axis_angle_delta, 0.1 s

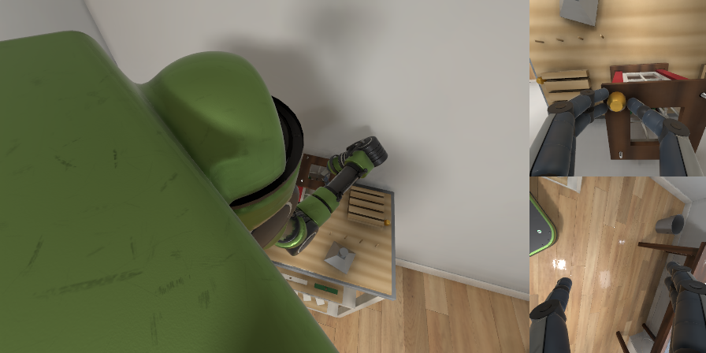R 340 -316 110, 40 -15 -90, 85 -31 43, 126, tips 0 -75 146, 12 74 147, -12 74 147. L 503 447 209, 2 -2 -100, -67 74 -3, 25, tips 0 22 145, 12 -21 147, -12 -21 146. Base. Head 68 55. Camera 61 68 998, 22 54 -82, 93 -38 0

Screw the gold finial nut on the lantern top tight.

right position: 0.0 0.0 0.0; index: 0.0 0.0 0.0; middle: 0.0 0.0 0.0
left position: 0.0 0.0 0.0; rotation: -0.76 0.65 -0.02 0.2; gripper: 1.7; thumb: 0.0 -0.5 0.0; index: 0.0 0.5 0.0; middle: 0.0 0.4 0.0
base: 0.0 0.0 0.0
